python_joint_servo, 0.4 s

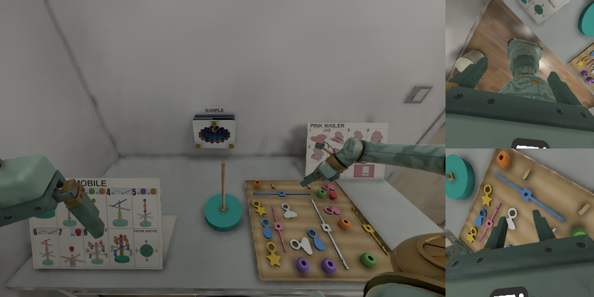R joints 51 95 -74 85 -63 57 -63, 385 -558 137, 37 37 -85, 32 -91 -25, 47. L joints 142 36 -106 123 158 -98 109, 325 124 398, 0 0 -100, 0 -100 0, 110. Torso joints 361. Base. Head -27 34. Camera 136 -41 616, 73 -38 -57, -46 -89 0
right.servo_j([0.892, 1.659, -1.289, 1.480, -1.106, 0.998, -1.094])
right.gripper.move(0.047)
left.servo_j([2.482, 0.624, -1.858, 2.150, 2.759, -1.714, 1.903])
left.gripper.move(0.110)
torso.move(0.361)
base.move(0.000, 0.000, 0.000)
head.move(-0.478, 0.600)

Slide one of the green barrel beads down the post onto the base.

right.servo_j([0.923, 1.674, -1.646, 1.256, -0.294, 0.814, -1.903])
left.servo_j([2.483, 0.622, -1.858, 2.149, 2.759, -1.715, 1.903])
